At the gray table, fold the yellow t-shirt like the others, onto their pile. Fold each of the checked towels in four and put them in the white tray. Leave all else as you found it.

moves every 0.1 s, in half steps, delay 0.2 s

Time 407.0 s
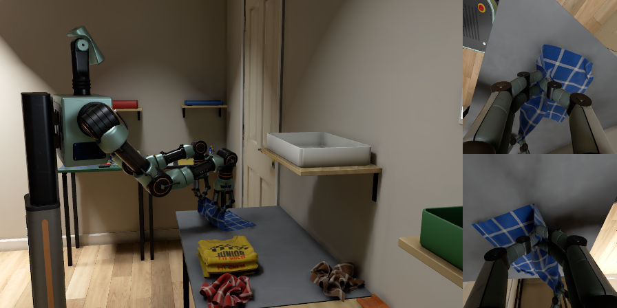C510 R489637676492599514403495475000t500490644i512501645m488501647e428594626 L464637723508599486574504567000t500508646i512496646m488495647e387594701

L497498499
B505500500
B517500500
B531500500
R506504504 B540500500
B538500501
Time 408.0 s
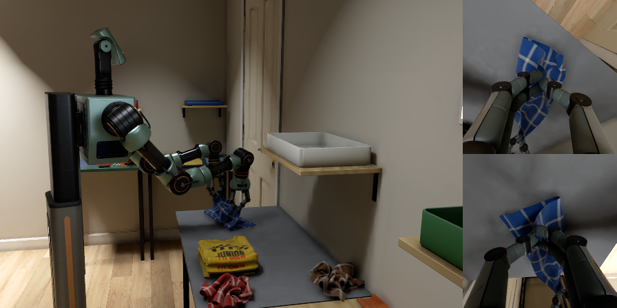C510 R507638686491599513403495475000t500490644i512501645m488501647e443594634 L481638733507599486574504567000t500508646i512496646m488495647e402593709

hold
hold
R508506503
hold
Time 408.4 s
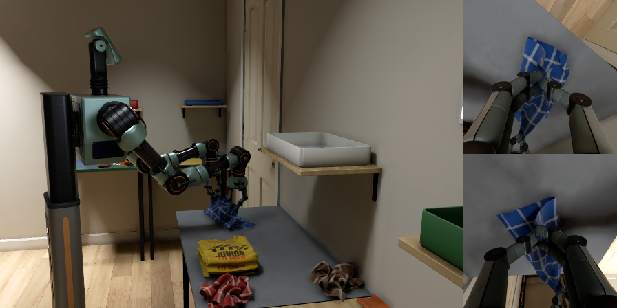C510 R503636685493599514403496475000t500490644i512501645m488501647e443594634 L478636731508599486574503567000t500508646i512496646m488495647e402594709

hold
hold
hold
hold
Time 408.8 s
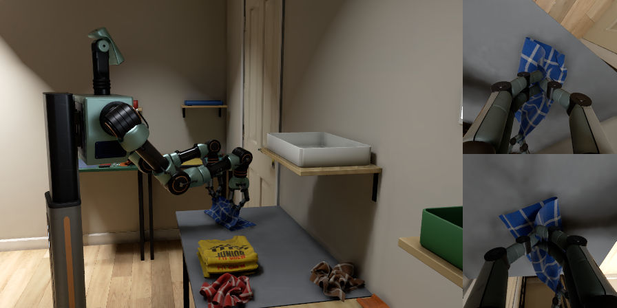C510 R505637685492599514403496475000t500490644i512501645m488501647e443594634 L479637732508599486574504567000t500508646i512496646m488495647e402594709

hold
hold
hold
R491496495502496499500 L487498495497504495500
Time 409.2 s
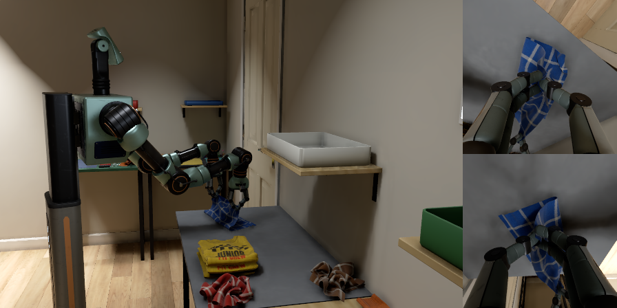C510 R505637685492599514403496475000t500490644i512501645m488501647e443594634 L479637732508599486574504567000t500508646i512496646m488495647e402594709

R485498492504492498500 L477498493496508491500
R480500490505490497500 L470502492493510490500
R480502490505492496500 L469502490493510490500
R480504490505494497500 L468504489493508490500
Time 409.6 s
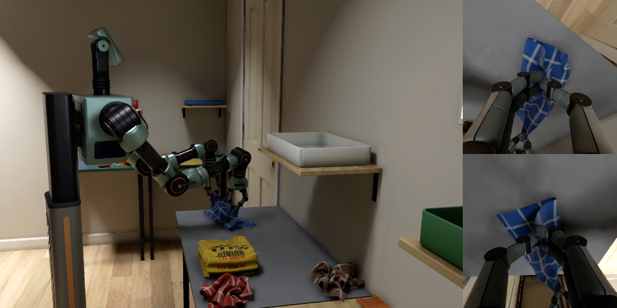C510 R503637684492599515404497471000t500490644i512501645m488501647e442595634 L477637731511598484576502565000t500508646i512496646m488495647e400596709

R480506490505496497500 L470506488491504491500
R481512489504498500500 L473512489491502491500
R482516491504498500500 L474516488492502493500
R488518494503500501500 L482520491494500496500
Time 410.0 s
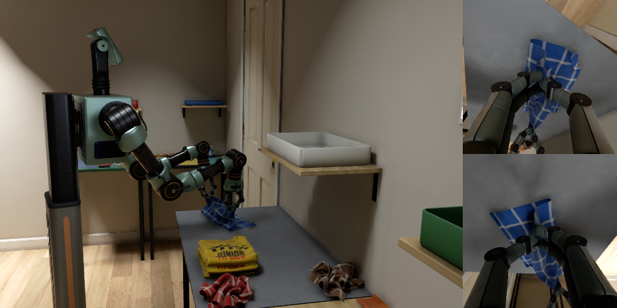C510 R499638682494598519406500467000t500490644i512501645m488501647e437599631 L471638729517596478579500561000t500508646i512496646m488495647e392601708

R495522498 L491520495
R509518505497500499500 L503516501501500502500
R520514510492500497500 L513514505506500504500
R525508515489500496500 L519510508509500505500
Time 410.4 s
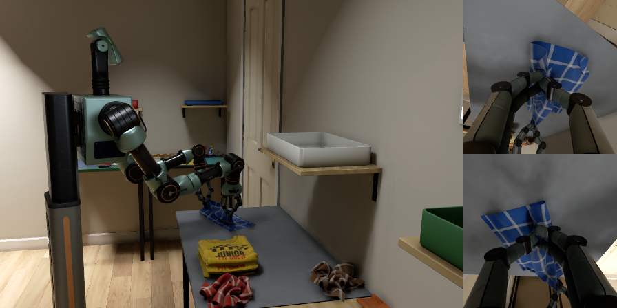C510 R497643682493598520406500467000t500490644i512501645m488501647e434601630 L468643727519595474579500561000t500508646i512496646m488495647e387604707

R525508515489500496500 L520508510507500506500
R524508513492500497500 L518508509507500506500
R522510514492500497500 L519510508508500507500
R521514512492500497500 L517514508508500507500
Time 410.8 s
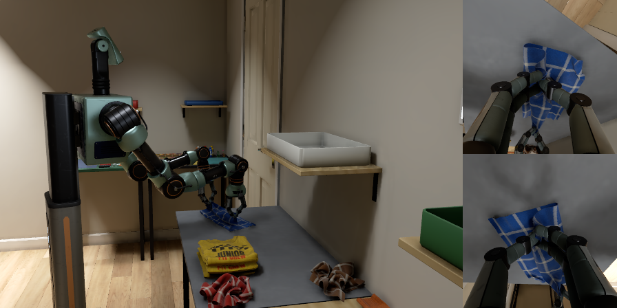C510 R503645684495599513406500467000t500490644i512501645m488501647e439598633 L472645730515597479579500561000t500508646i512496646m488495647e391602708

R521516512492500497500 L519516508508500507500
R518518509493500499500 L515520508508500507500
R515520508493500499500 L514520507511500508500
R509524505495500498500 L508524503510500506500
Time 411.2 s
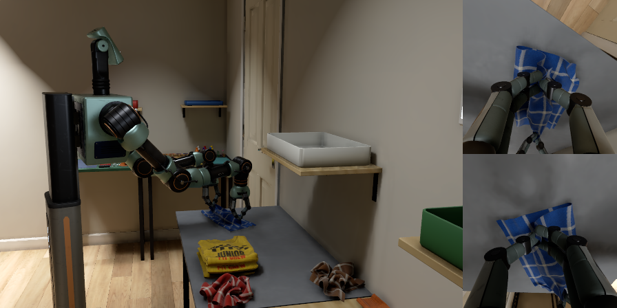C510 R508649687496600507406499467000t500490644i512501645m488501647e444592636 L476649731510598484579502561000t500508646i512496646m488495647e396598709

R504526503496500497500 L504524500507500506500
R500518500497500499500 L500516500504500503500
L499504498503500501500
hold
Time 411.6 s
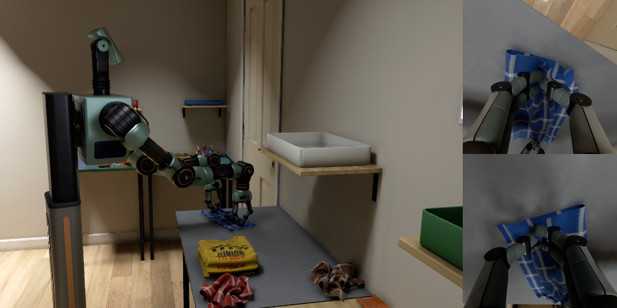C510 R510654688497600503406498467000t500490644i512501645m488501647e448588638 L478654732505599490579502561000t500508646i512496646m488495647e400595709

L497498499
hold
hold
R496496497 L497496499
hold
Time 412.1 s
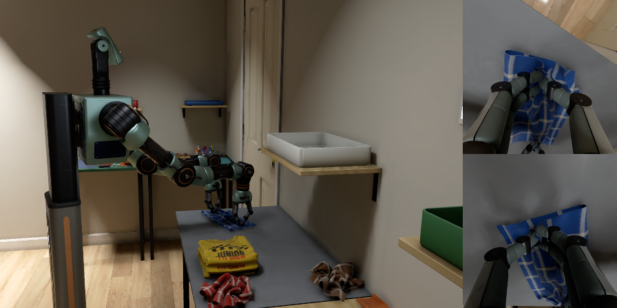C510 R510655688497600503406498467000t500490644i512501645m488501647e448588639 L478655733505599491579502561000t500508646i512496646m488495647e400595709

hold
hold
R501502502 L503502501501502502500
R504506505 L508508503502502504500
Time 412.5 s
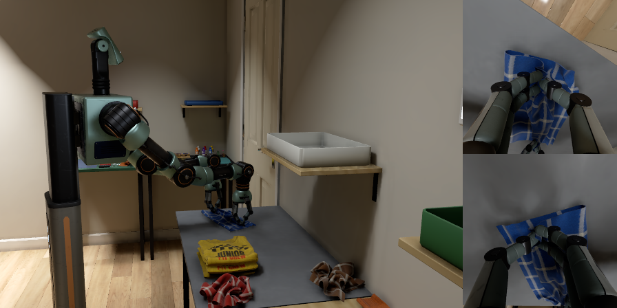C510 R510654688497600503406498467000t500490644i512501645m488501647e448588638 L478654733505599491579502561000t500508646i512496646m488495647e400595709

R504508503 L508508503502500504500
R502506499 L503508501
hold
R496500497
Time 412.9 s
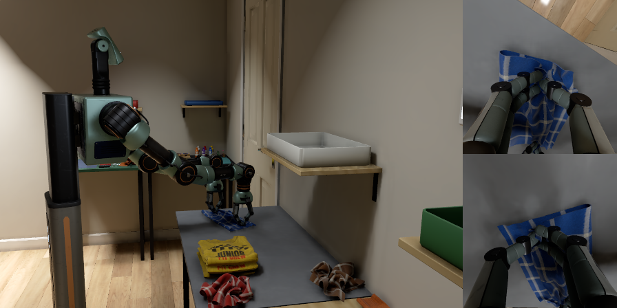C510 R511656689497600503406498467000t500490644i512501645m488501647e450586639 L479656733503600492580503560000t500508646i512496646m488495647e403593710

hold
hold
hold
R500498500t500519489i500488493m500485491 L500498500t500478487i500514492m500517491
